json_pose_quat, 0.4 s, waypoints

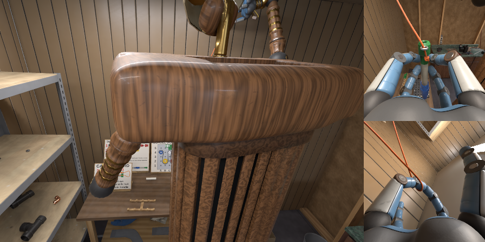R 648 -380 1352, 32 90 -30, 10 29 95, 0, tips 0 -7 163, 115 0 177, 0 7 163, -115 0 177. L 496 -16 688, -29 -96 0, -67 20 71, 29, tips 0 24 178, 23 -1 178, 0 -24 179, -25 0 178. Base. Camera -453 298 1127, 86 -33 -39, -33 -94 5
{"right": {"position": [0.648, -0.380, 1.352], "rotation": [0.101, 0.139, 0.795, 0.581], "gripper": 0.000, "thumb": [0.000, -0.007, 0.163], "index": [0.115, 0.000, 0.177], "middle": [0.000, 0.007, 0.163], "ring": [-0.115, 0.000, 0.177]}, "left": {"position": [0.496, -0.016, 0.688], "rotation": [0.686, 0.608, -0.363, 0.170], "gripper": 0.029, "thumb": [0.000, 0.024, 0.178], "index": [0.023, -0.001, 0.178], "middle": [0.000, -0.024, 0.179], "ring": [-0.025, 0.000, 0.178]}, "base": [0.000, 0.000, 0.000]}

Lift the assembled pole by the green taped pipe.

{"right": {"position": [0.649, -0.387, 1.355], "rotation": [0.106, 0.140, 0.796, 0.579], "thumb": [0.000, -0.002, 0.159], "index": [0.116, 0.000, 0.177], "middle": [0.000, -0.002, 0.157], "ring": [-0.116, 0.000, 0.177]}, "left": {"position": [0.494, -0.016, 0.688], "rotation": [0.686, 0.607, -0.363, 0.170], "gripper": 0.014, "thumb": [0.001, 0.015, 0.174], "index": [0.012, 0.007, 0.173], "middle": [-0.005, -0.011, 0.172], "ring": [-0.014, -0.007, 0.173]}}
